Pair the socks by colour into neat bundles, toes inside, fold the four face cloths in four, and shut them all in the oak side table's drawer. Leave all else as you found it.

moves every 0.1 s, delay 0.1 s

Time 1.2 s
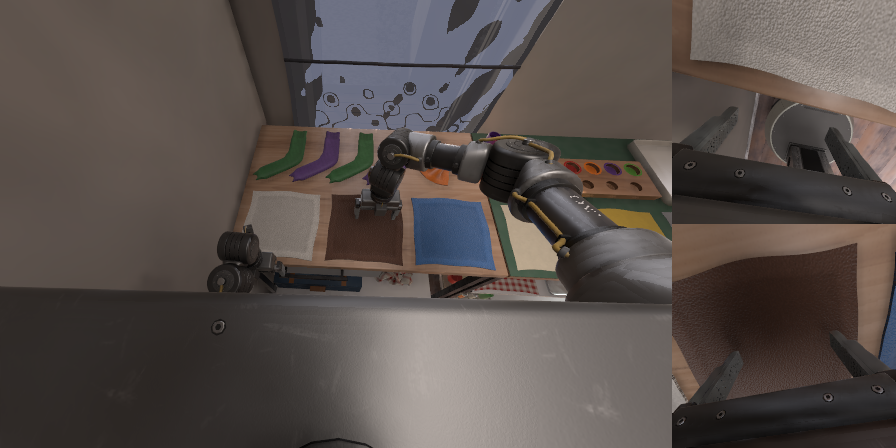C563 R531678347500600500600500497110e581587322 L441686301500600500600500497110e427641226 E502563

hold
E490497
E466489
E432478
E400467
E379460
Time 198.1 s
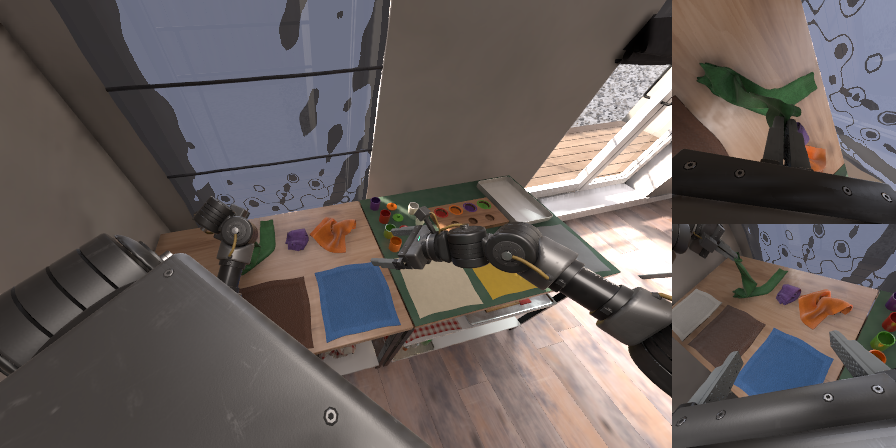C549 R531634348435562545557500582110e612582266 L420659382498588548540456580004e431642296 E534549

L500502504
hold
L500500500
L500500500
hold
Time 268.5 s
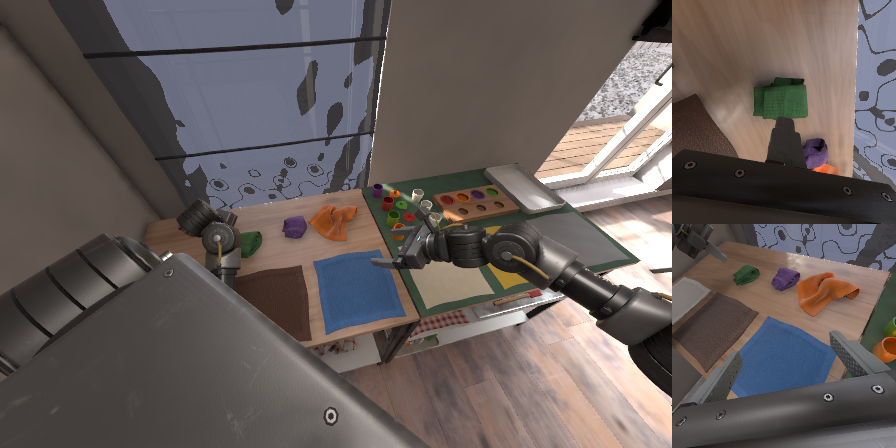C549 R531634347435562545557500582110e612582266 L415658374500590543526459587000e434644289 E534549

L502500501500501500500 B500500506
R502500499500501500500 L504500502 B500500507
R504500499 L505500502500501500500 B500500509
R506500498500501500500 L507499503500501500500 B500500510
R507499497500502500500 L509499504500502500500 B500500512
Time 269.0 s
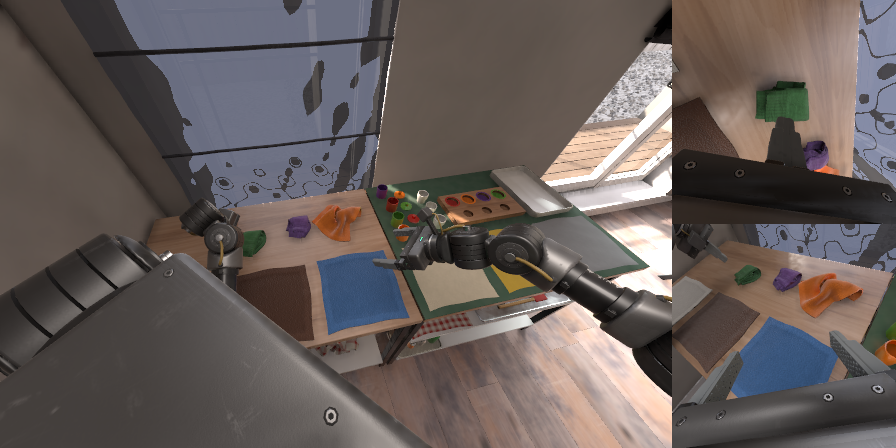C549 R532634347436562546558500581110e613583265 L417658375501591542527459587000e435644290 E534549

R509500497 L511500505500502500500 B500500513
R510500497500502500500 L512500505500502500500 B500500515
R511500496500503500500 L513500506500503500500 B500500516
R512500495500503500500 L515499507500503500500 B500500518
R514500495500503500500 L517500507500503500500 B500500519
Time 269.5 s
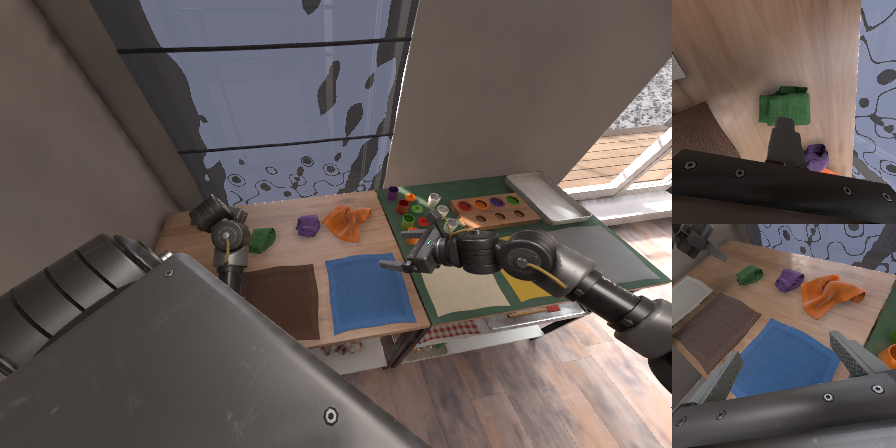C549 R538634345438562549562500579110e617583261 L423658378502591542531459586000e436644292 E534549

R514499495500503500500 L518500507500503500500 B500500520
R516500494500504500500 L520500508500504500500 B500500521
R517500493500504500500 L522499509500504500500 B500500522
R518500492500504500500 L523499509500504499500 B500500523
R518499491500504500500 L525500508500504499500 B500500523
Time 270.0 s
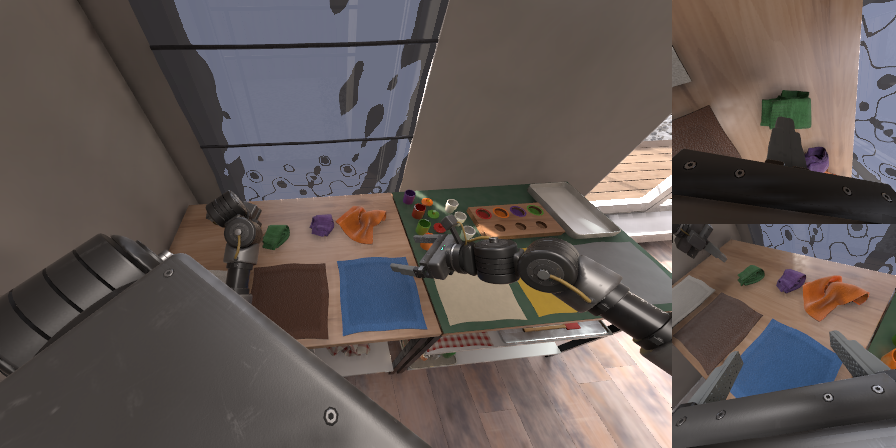C549 R546634342441562553567500574110e622584255 L434658382505591542537459584000e438643294 E534549

R518500491500504500500e513498485 L526500508500505500500 B500500524
R519500490500505500500e513498484 L527500508501505500500 B500500525
R519500490500505500500e513498483 L526499508501505500500 B500500525
R520500489500505500500 L527500507500505500500 B500500525
R520500489500505500500 L528500507500505500500 B500500525
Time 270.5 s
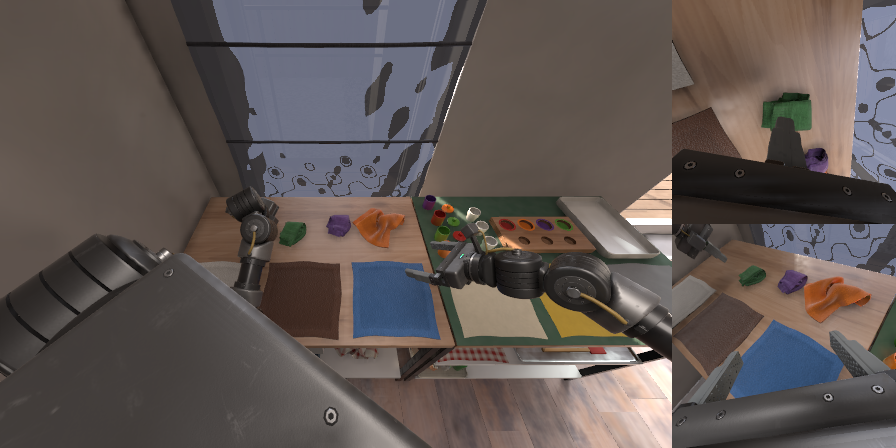C549 R556634337446562557573500569110e629583246 L447658386509591542544459580000e441643297 E534549

R520500489500505500500 L529500507500505500500 B500500525
R519500488500505500500 L530499506500505499500 B500500525
R520500487500505500500 L529499505500505500500 B500500525
R519500487500505500500 L529499505500505500500 B500500525
R519500487500504500500 L528500505500505500500 B500500524
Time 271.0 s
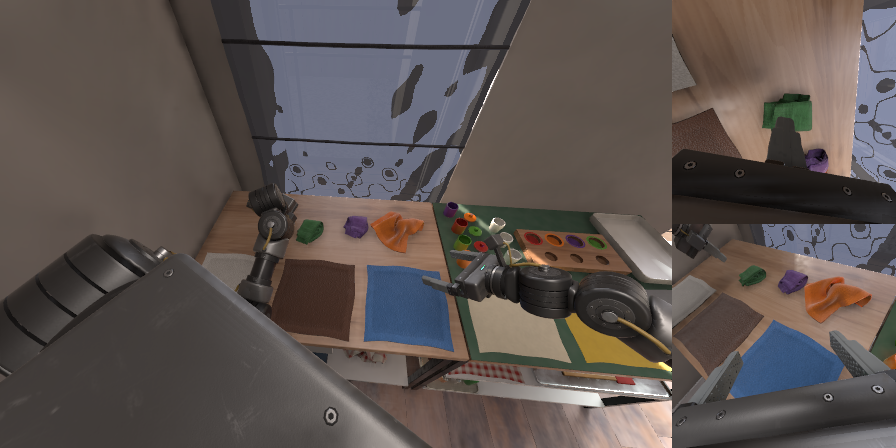C549 R566634330452562562579500562110e634584236 L462658389512591541551459576000e445642301 E534549

R518500487500504500500 L529500504500505499500 B500500523
R518500487500505500500 L529500504500505499500 B500500522
R517500487500505500500 L528500503500505500500 B500500521
R516500487500504500500 L527499503500505500500 B500500521
R515500487500504500500e507497482 L525500502500504500500 B500500520
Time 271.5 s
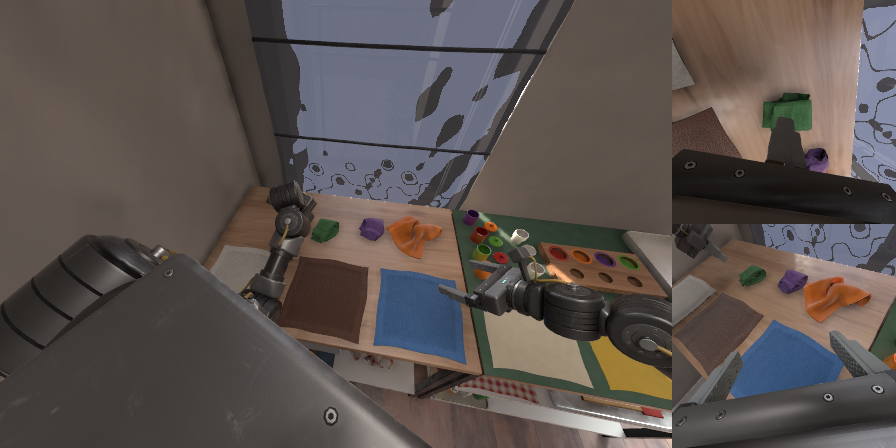C549 R575634324457562566583500555110e638584226 L477658391516591539557459571000e451641304 E534549

R515500488500504500500e507496482 L524500501500504500500 B500500519
R514500488500504500500e506497483 L524499501500504500500 B500500517
R513500488500504500500e505498483 L523499501500504499500 B500500516
R512500488500504500500e505497484 L521500500500504499500 B500500515
R511500490500503500500e504498485 L519500500501503500500 B500500513
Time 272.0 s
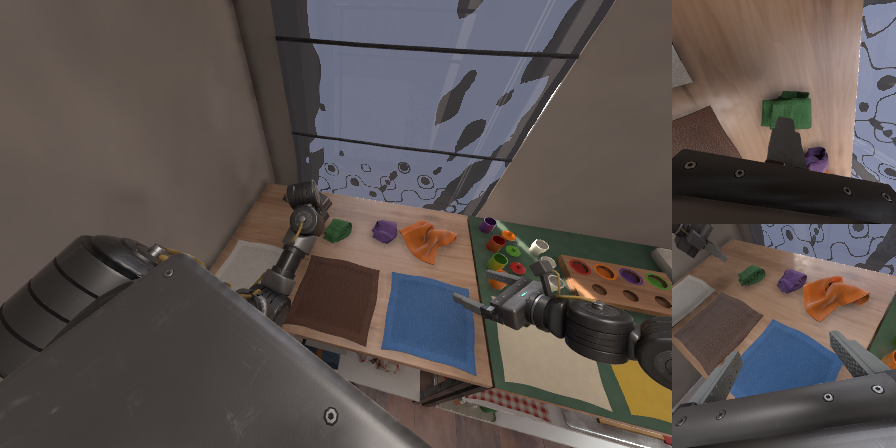C549 R582634317462562569587500549110e641582217 L489658392519591538561459567000e457640306 E534549

R510500490500503500500 L517500500500503500500 B500500511
R509500491500503500500 L516500500500503500500 B500500510
R508500492 L514500499 B500500509
R506500494500502500500 L513500499500502500500 B500500507
R505500494 L511499500500502500500 B500500505
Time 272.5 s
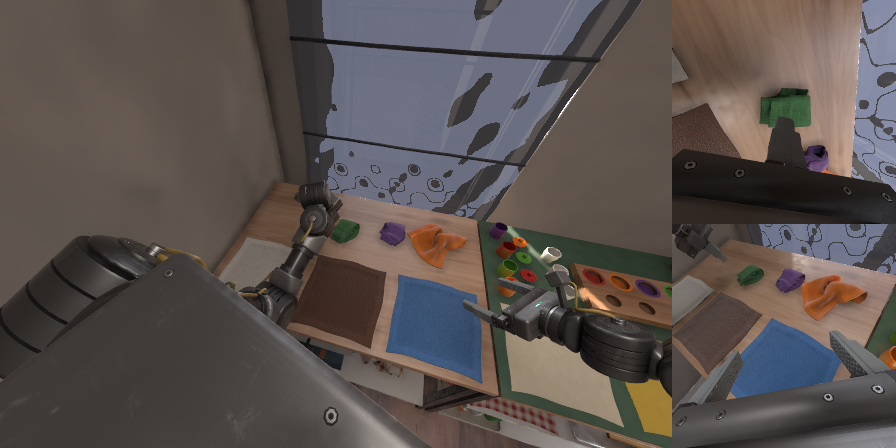C549 R586634313465562570589500545110e643582211 L497658391520591537564459565000e460639307 E534549

R504500495500501500500 L509499500
R504500496500501500500 L507500500500501500500
R503500497 L505500499
R502500498500501500500 L503500499500501500500
R501499499 L502500500
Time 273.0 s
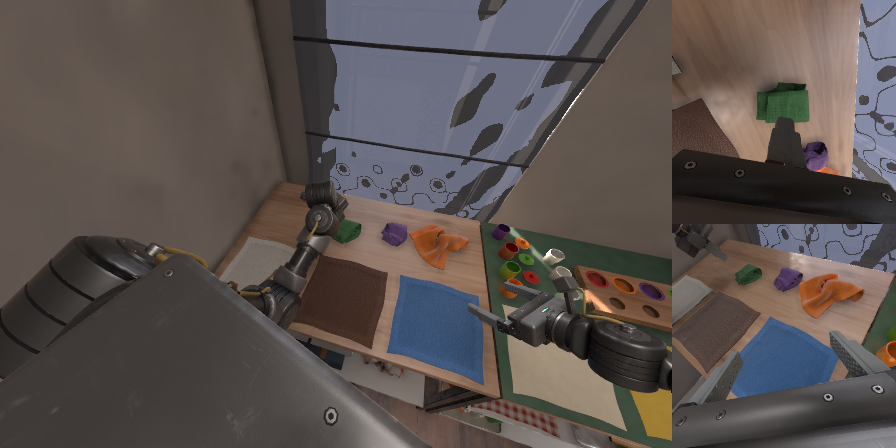C549 R588635311466562571590500543110e643581208 L500658391521591537566459563000e461638308 E534549

hold
hold
R500500500
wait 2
E494501
E472506
E439513
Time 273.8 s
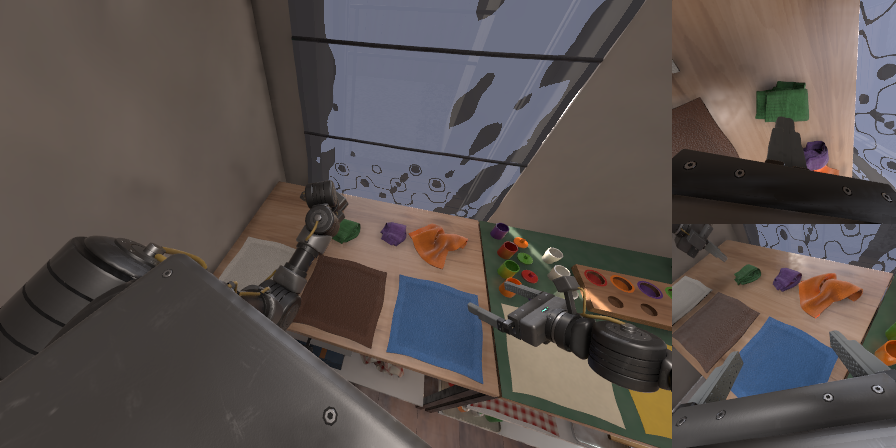C549 R586634314464562570589500546110e644581212 L496658391520591537564459565000e460638307 E533549

E406520
E385524
E383525
E398522
E430515
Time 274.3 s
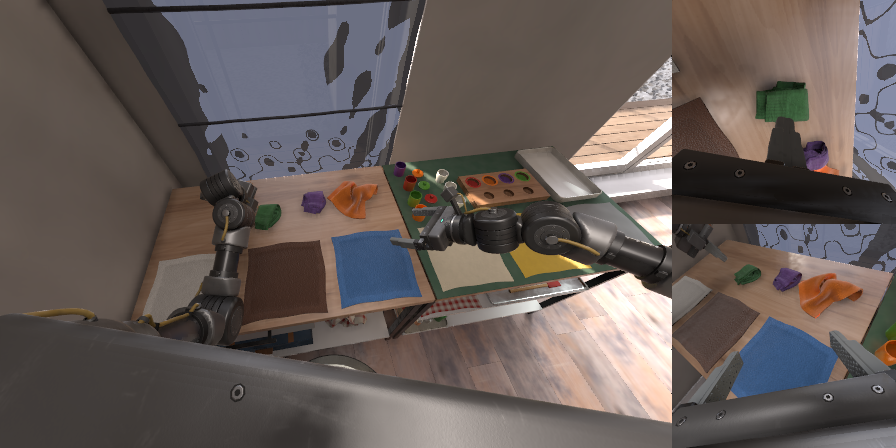C556 R531632349433562542553500585110e633579291 L414656370498591542522459589000e426636278 E502556

hold
hold
hold
hold
hold
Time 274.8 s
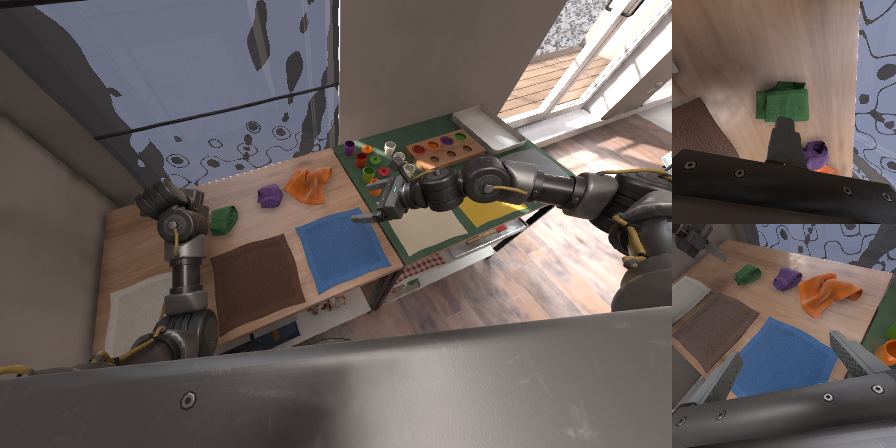C557 R515632353428562533541500591110e624579309 L396655358492591542510459591000e421636269 E494557

hold
R500500501500499499500 L504500500500499500515
R500501503500498497495 L508500500499499499517
R500502505501497495500 L514500501498498498500
R500503507501496492493 L519500501497496498512
R500504509501495490500 L525500501497495498500
R499506510502494489494 L529500502496495497503
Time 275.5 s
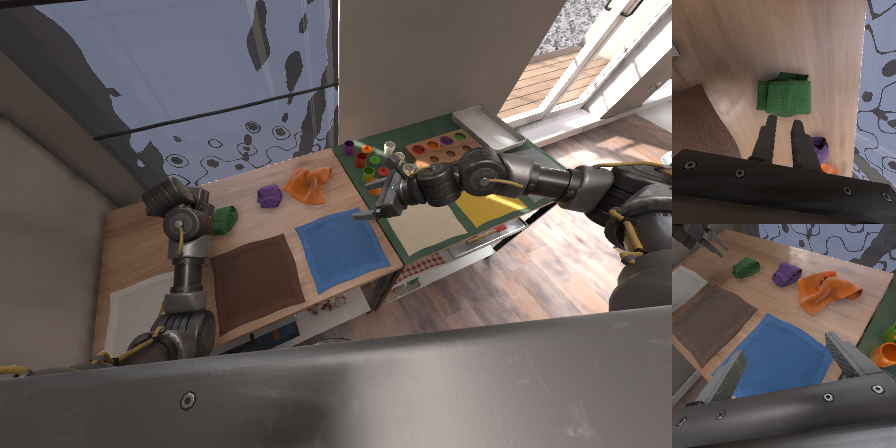C557 R515633355432567530537496593099e619576314 L403655358492592538505462592019e417635269 E494557

R500508511502494489500 L530500502496495496500
R500508511502493489495 L530500501496495497500
R500510511501493488500 L529501500496495497500
R500511510501494488495 L529500501496495497505
R500511510502494488500 L530500501496494496500
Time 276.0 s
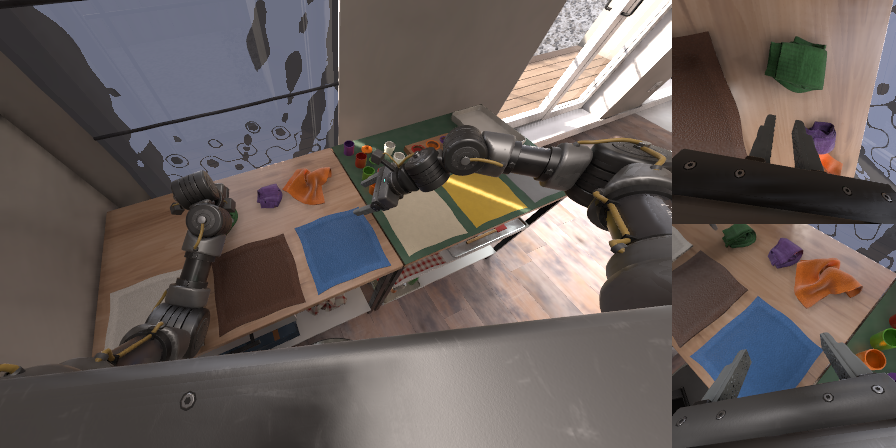C557 R515637361444579524523487596084e610571323 L418656359494595531494468595027e416633274 E494557

R501513510502493489494 L529500501496494496503
R501513511502493489500 L529500501496495496500
R501514510502494488495 L528500501496495497500
R500513510502494488500 L528500501496495497500
R500514510501494488494 L527500501496495497500
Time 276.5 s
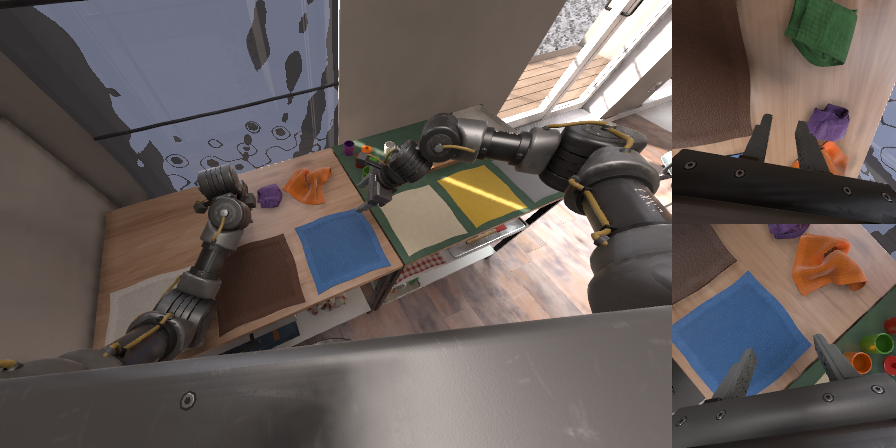C557 R515644366458588522509480598072e599569329 L433656359496597524483476596030e420630279 E494557

R500515510501494488500 L527501500496495497500
R501515510502493489494 L526503500495496498503
R501516509500492490500 L526506500495496499500
R501516508498492490494 L525508501495496499500
R500518508496492490500e467496509 L526512500495496499500
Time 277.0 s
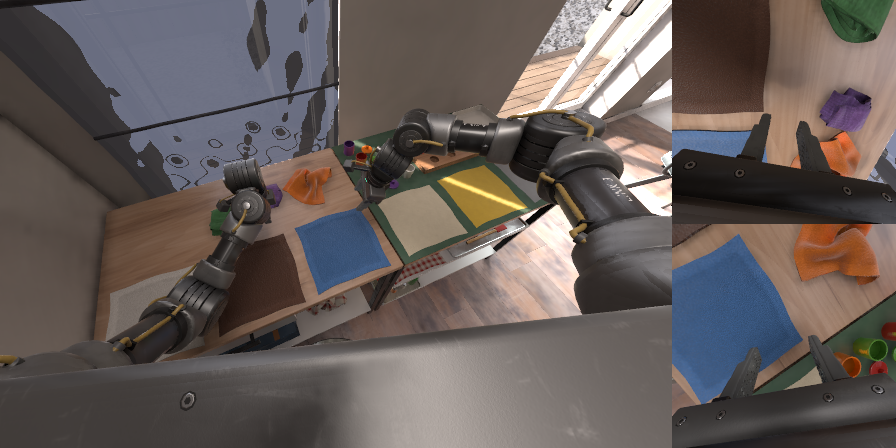C557 R516652371473595518492480598055e585568334 L446657359498599516475484595033e427628284 E494557

R500520508496492490493 L525515500495497499500
R500523508496492491500 L525516500496497499500
R500525506496492491494 L525518499496496499500
R501526507496492491500 L524520499495496499500
R500526507496492491496 L523520500495497499500
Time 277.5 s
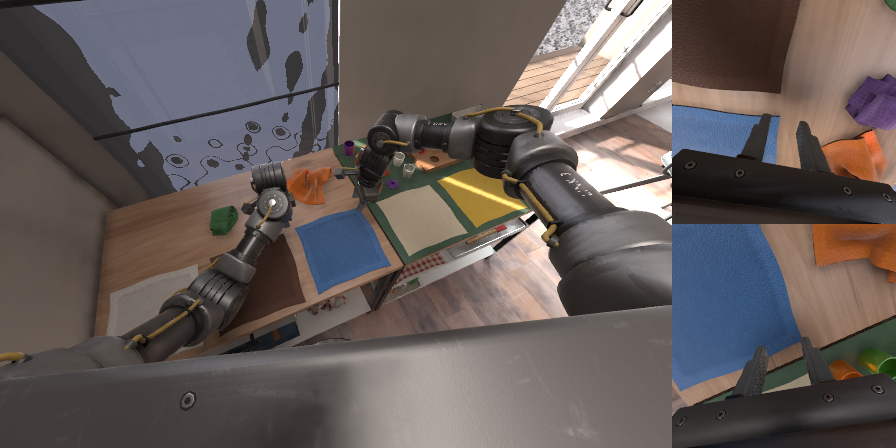C557 R516663375487599507476490596041e567570336 L459666359499600507468493595033e439626287 E494557

R500524506496492492500 L521518500496497499500
R500521505497494493500 L517516499497497500500
R501515504498496494500 L512512499498498500500
R501510502499497496500 L509508499499499499500
R500505501 L504503500499499499500
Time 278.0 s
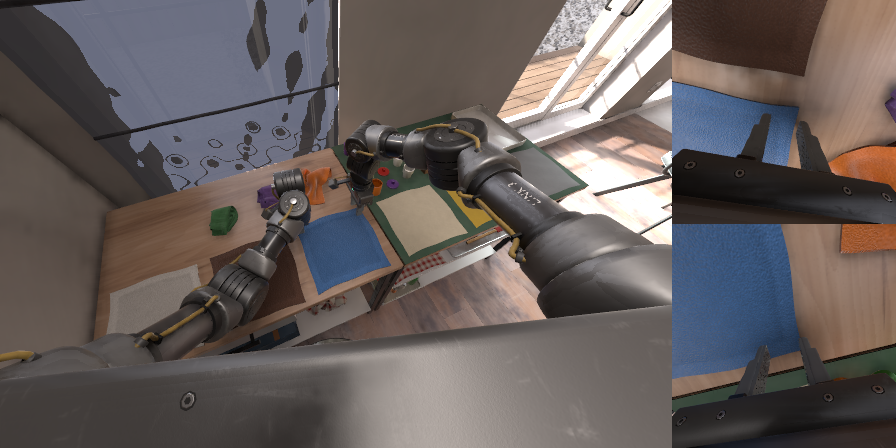C557 R516674378499600500464499593037e548575334 L468674359500600501464499593033e448624288 E494557

R500502500500499500497 L502501500
R500500500500500500500
hold
hold
hold
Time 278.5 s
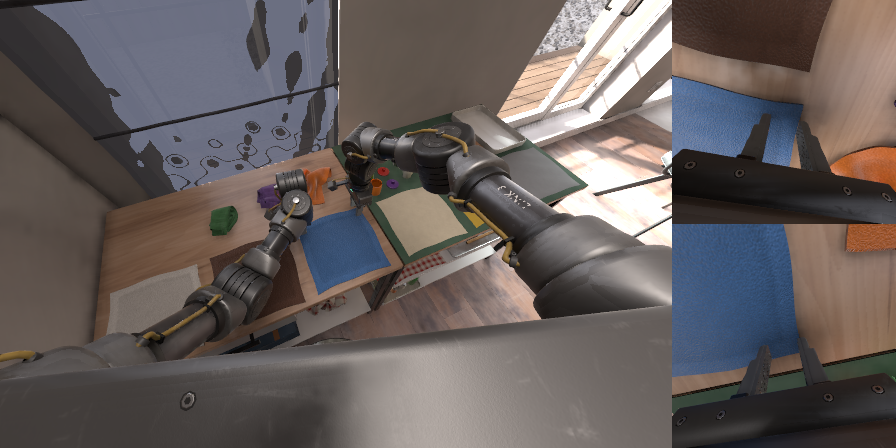C557 R516675378500600500463500593034e547576334 L469675359500600500463500593033e449624288 E494557

hold
hold
R501503501 L500504499
R501507501 L500508499
R500510500 L501510499
R500509500 L501509499
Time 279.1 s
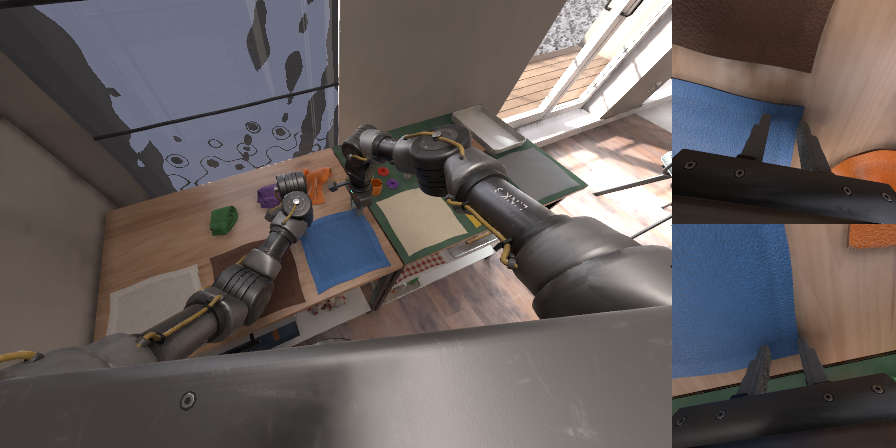C557 R516677378500600500463500593034e546577333 L469677359500600500463500593033e450624287 E494557

L501506499
hold
R500500500
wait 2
R500501499
L500501500
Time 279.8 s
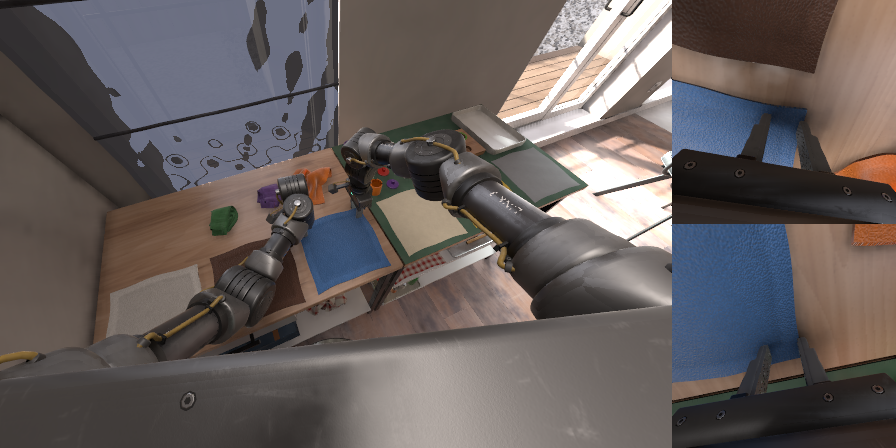C557 R516679378500600500463500593034e545579333 L469679359500600500463500593033e450624287 E494557

hold
hold
hold
R500501500
L500501500
hold
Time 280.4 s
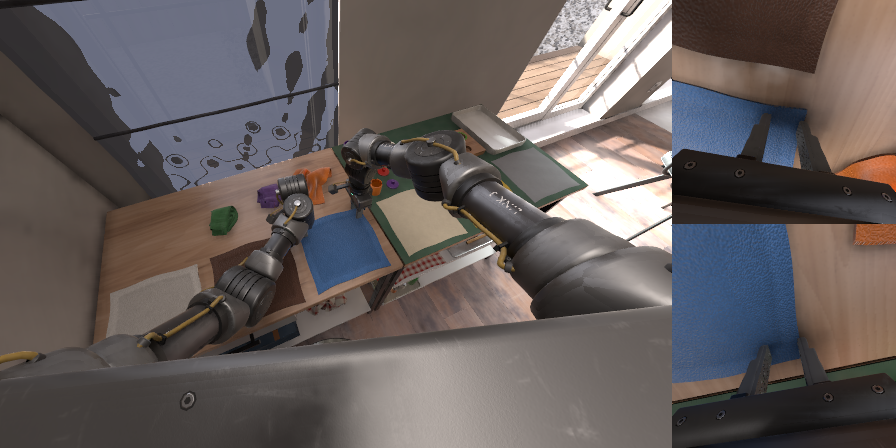C557 R516679378500600500463500593034e545579332 L469679359500600500463500593033e451624287 E494557

hold
hold
R500500500 L500500499
R500501500 L500501499
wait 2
R500500500500500500497
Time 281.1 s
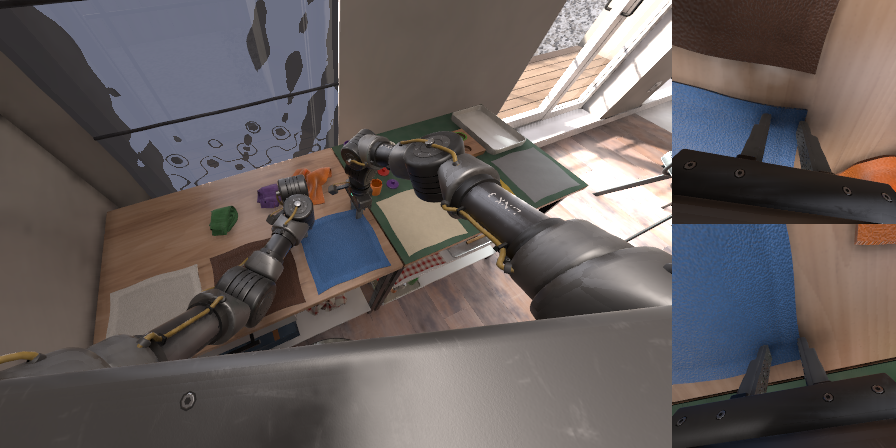C557 R516679378500600500463500593034e544579332 L469680358500600500463500593033e451624287 E494557

hold
hold
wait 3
R500501500 L500501500
hold
hold
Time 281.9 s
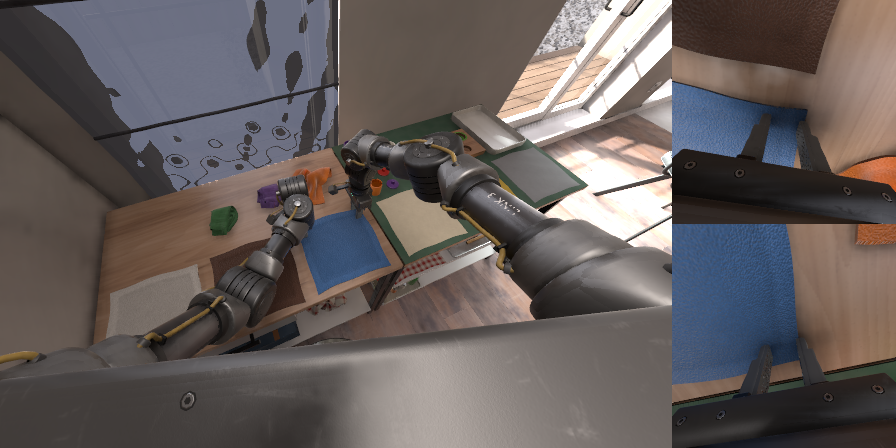C557 R516680378500600500463500593032e544580332 L469680359500600500463500593033e451624287 E494557

hold
L500501500
R500501500
L500501500
hold
hold
R500501500 L500502500
R500502500
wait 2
R500502500500500500494 L500502500500500501490
L500502500500500501490
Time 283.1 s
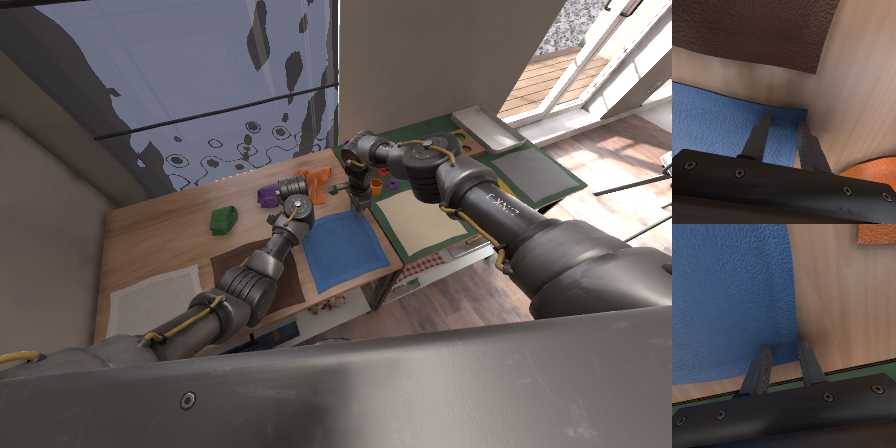C557 R516680378500600500463500593032e544580332 L469680359500600500463500593033e451624287 E494557

hold
L499502500500500500503
R500502501500500500494 L499502500500500500497
hold
hold
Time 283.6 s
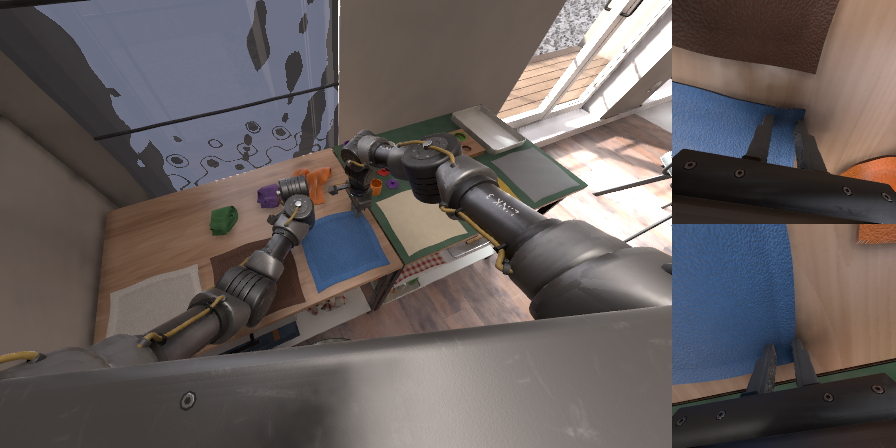C557 R516680378500600500463500593021e543580332 L469680359499600500463500593025e451624287 E494557

hold
R500502500500500500494 L500502500500500500492
hold
hold
R500502501500500500492 L499502500500500500493
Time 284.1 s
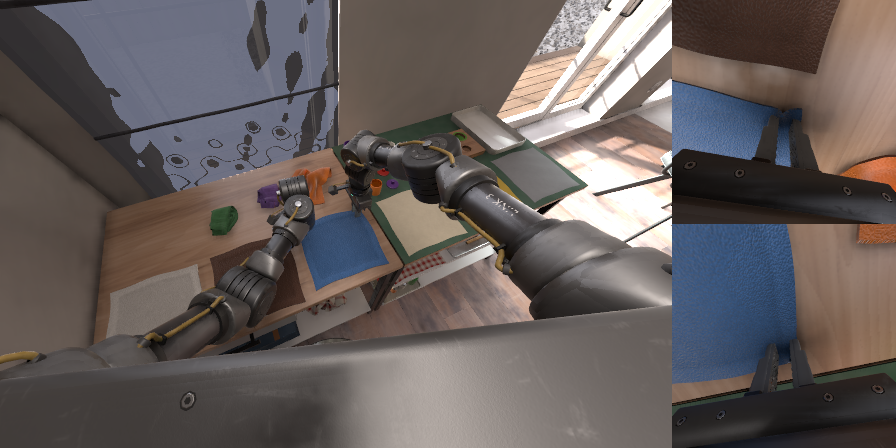C557 R517680378500600500463500593016e543580332 L469680359500600500463500593015e451624287 E494557

R500501501500500500492 L499502500500500500493
R500502500500500500495 L499503500500500500495
R500502500500500500495 L499503500500500500495
R500502500500500500495
hold
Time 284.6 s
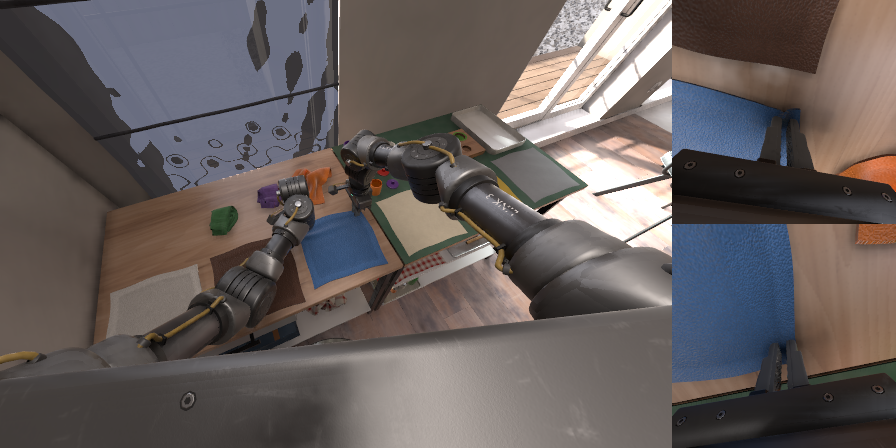C557 R516680378500600500463500593008e543580332 L469680359500600501463499593008e451624287 E494557

hold
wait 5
R501500499 L500502499
R501498498 L500499498
R502494497501500500500 L501496497500500500500
R503491496 L501493495501500501500
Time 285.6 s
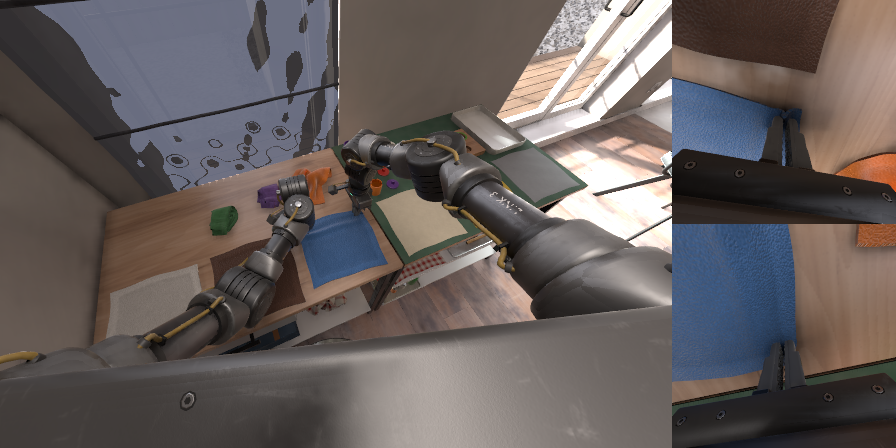C557 R516679377500600501463499593004e547578333 L470678358500600501464499593004e450625286 E494557

R504487494502500501500 L501490493
R504485492502500501500 L502486492502500501500
R504483491503500501500 L503484491502500500500
R504484491503500501500 L503485490503500501500
R504485490503500501500 L503486490503500501500
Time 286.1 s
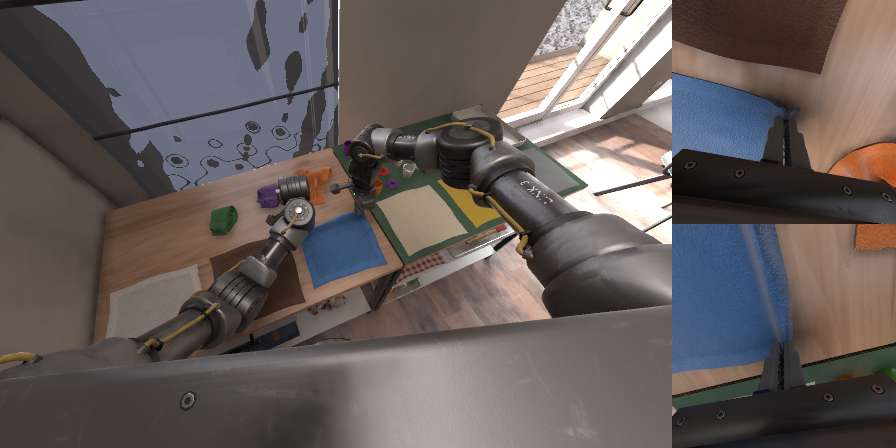C557 R518671373498600505463495593003e561573336 L471671354498600505464495593004e444627284 E494557

R505486490503500501500 L503486490503500501500
R505486489503500501500 L503486490503500501500
R505487488503500501500 L504487489503500502500
R504488488503500501500e519490500 L504488488503500502500
R504488488504500501500 L504489488503500501500
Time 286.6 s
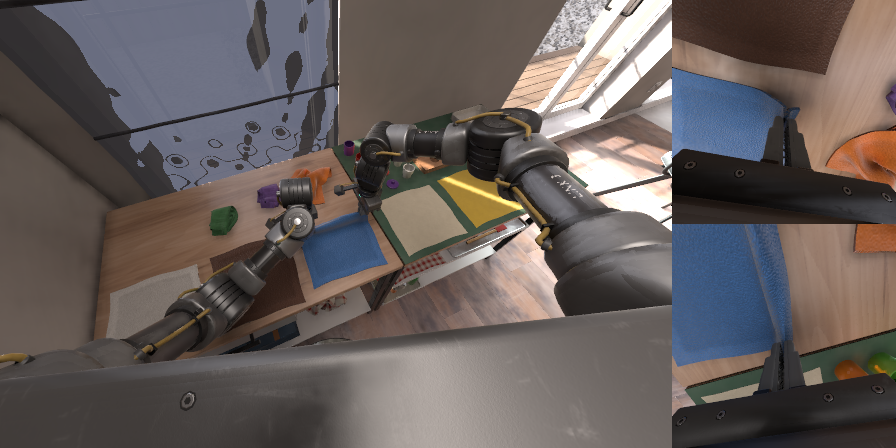C557 R520664367496599511463488592003e572569336 L473665348496599511464488593004e436628284 E494557

R505489488504500501500 L504490488504500501500
R506490486504500501500 L504490487504500502500e486502498
R505491486504500502500 L505490486504500502500e487501499
R505492486504500502500 L505491486504500501500
R505493487504500501500 L505493488504500501500
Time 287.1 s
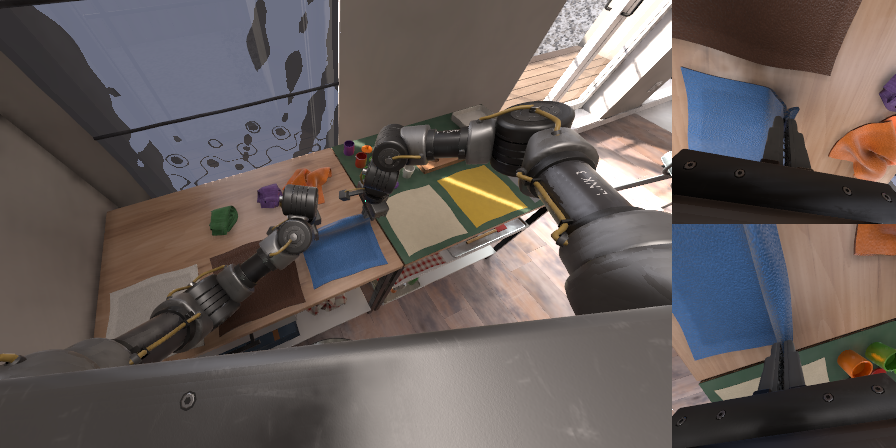C557 R523659361493598518464480591003e581566335 L475659342494598518464481591004e429629283 E494557

R504494488503500501500 L503495489503500501500
R503496492502500501500 L502496491502500501500
R502498495 L502498494
R502499497501500500500 L501499497
R501500499
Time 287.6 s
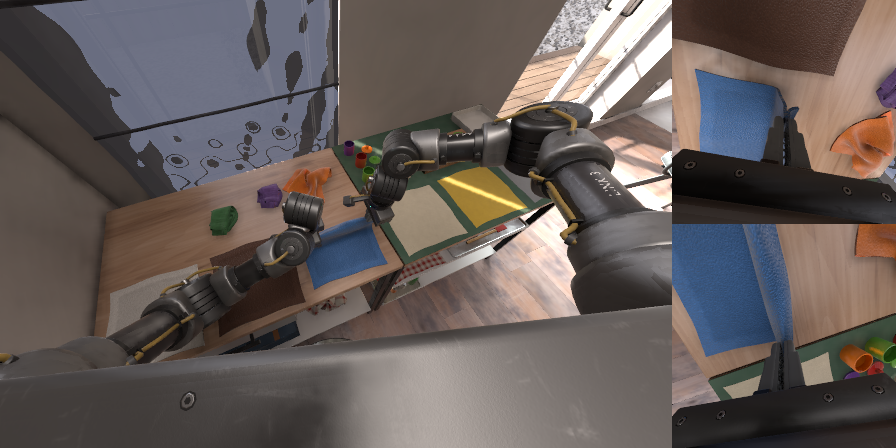C557 R524657357492597522464477590003e585566334 L477658338492597522465477591004e426628284 E494557

hold
hold
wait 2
R501500498 L500500498501500501500
R502500496501500500500 L501500496
R503500493502500500500 L502500493502500501500
